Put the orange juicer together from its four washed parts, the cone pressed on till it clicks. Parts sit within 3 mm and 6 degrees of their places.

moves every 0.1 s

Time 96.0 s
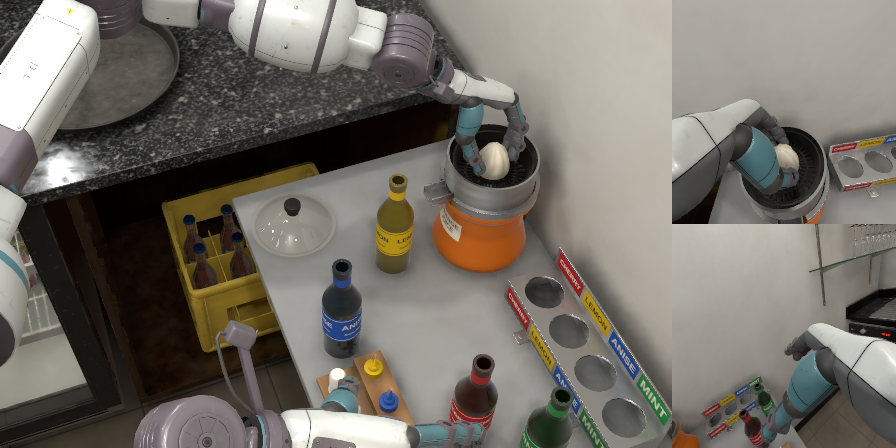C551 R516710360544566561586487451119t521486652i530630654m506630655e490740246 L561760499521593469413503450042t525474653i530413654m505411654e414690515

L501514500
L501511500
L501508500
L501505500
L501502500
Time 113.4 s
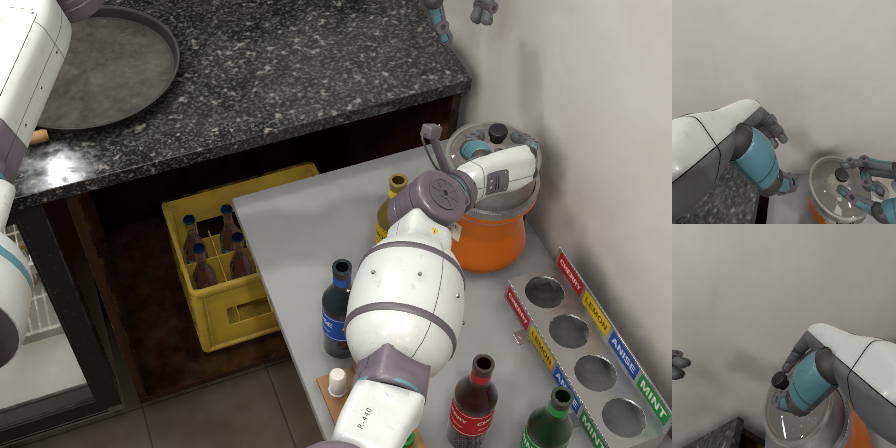C551 R559748498506541591600500494022t521529653i522588655m509554589e497728340 L547715528524593471422501438058t521481653i530403655m506403655e398685518

R500498500
R500493500m500500503
R499486498e503487498
R497479494
R495478485
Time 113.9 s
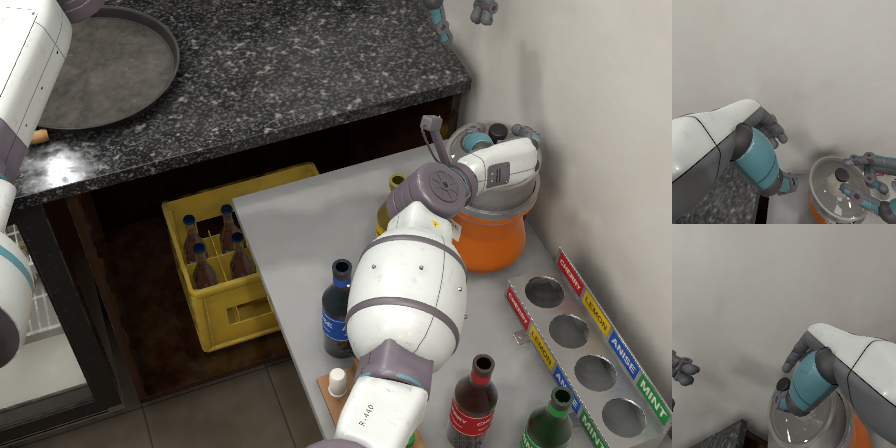C551 R558741497506541591600500494022t521528653i522588655m509554593e498724339 L547716528524593471422501438058t521481653i530403655m506403655e398685518

R491482474500501500500
R488490463500502500500e512497460
R485496456500502500500e512499454
R484499453500502500500e510503450
R483500452500502501500e507507450
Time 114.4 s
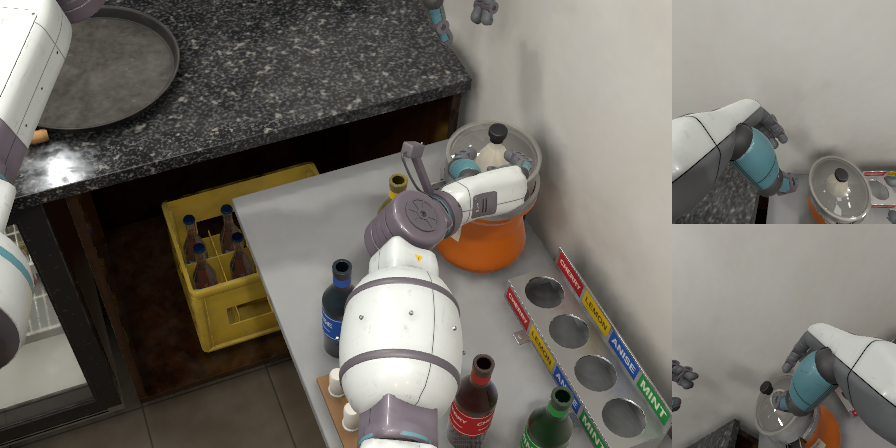C551 R553737479509541591599499490022t521528653i522588655m509554593e503723319 L547715528524593471422501438058t521481653i530403655m506403655e398685518

R484501454e505505452
R485501457500501500500e503504455
R488502465500501500500e502502465
R491501476
R495501487
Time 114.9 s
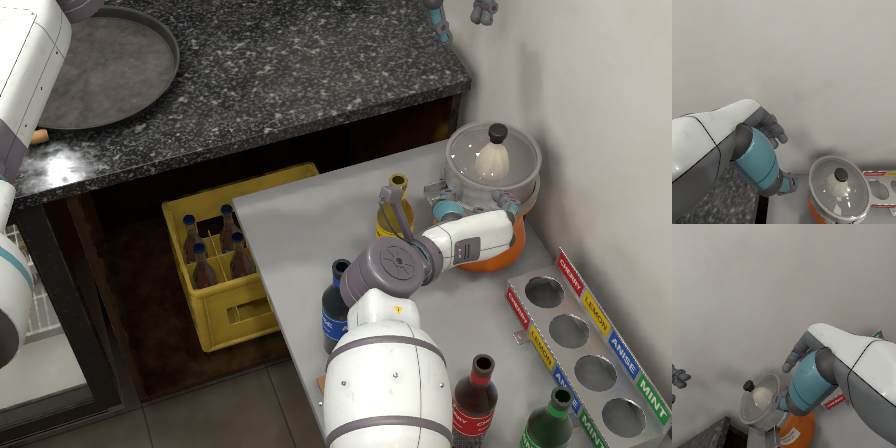C551 R546737459512540591599500487022t521528653i522588655m509554593e505725300 L547715528524593471422501438058t521481653i530403655m506403655e398685518

R498501495499500500500
hold
hold
hold
hold
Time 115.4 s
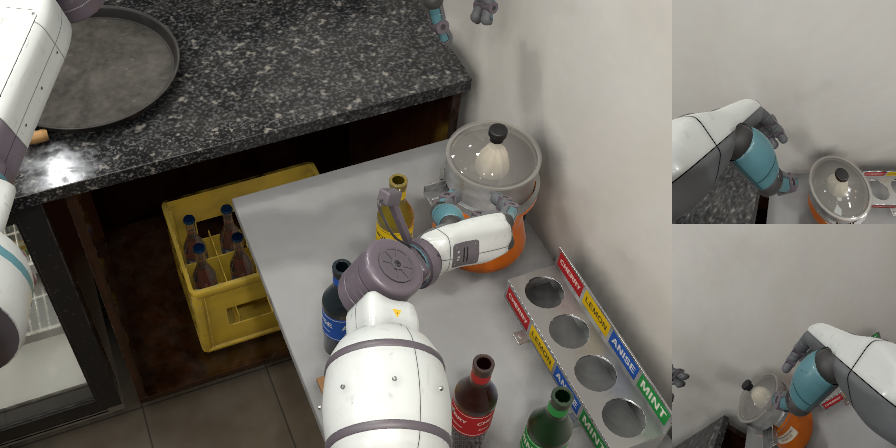C551 R546738458512541590599500487022t521528653i522588655m509554593e505725298 L547715528524593471422501438058t521481653i530403655m506403655e398685518

hold
hold
hold
hold
hold
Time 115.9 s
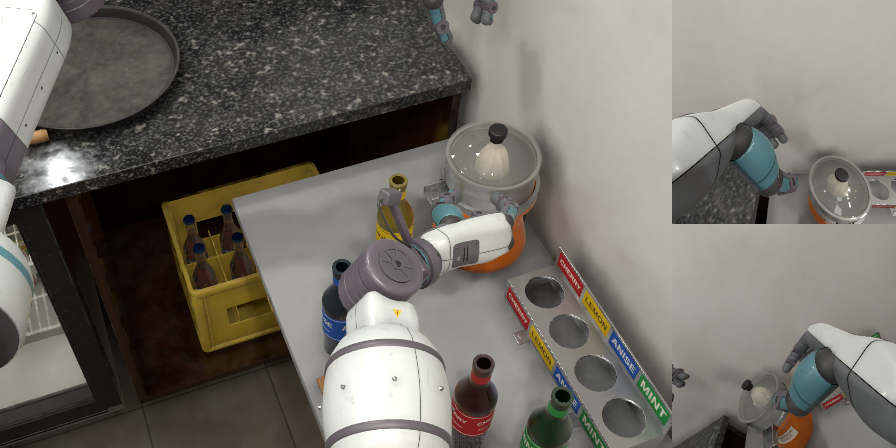C551 R546738458512541590599500487022t521528653i522588655m509554593e505725298 L547715528524593471422501438058t521481653i530403655m506403655e398685518

done
